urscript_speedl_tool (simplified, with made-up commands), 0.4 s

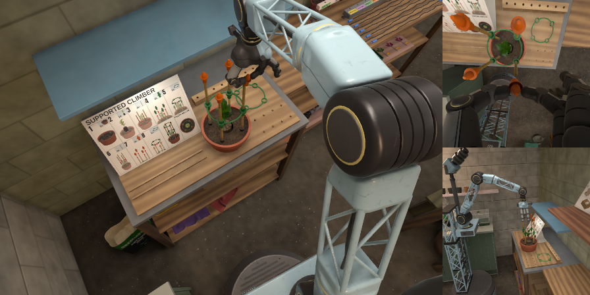R 64 755 609, 0 100 1, 85 0 53, 19, tips 0 -24 158, 30 95 176, 0 19 161, -30 95 176. Base. Camera 2051, -3 90 43, 100 3 0

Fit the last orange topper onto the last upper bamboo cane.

speedl(in_tool([0.029, 0.000, 0.007, -0.21, -0.01, 0.00]), a=5)
rq_move(248)
set_thumb([0.000, 0.000, 0.000])
set_index([0.000, 0.000, 0.000])
set_middle([0.000, 0.000, 0.000])
set_ring([0.000, 0.000, 0.000])
set_base([0.000, 0.000, 0.000])
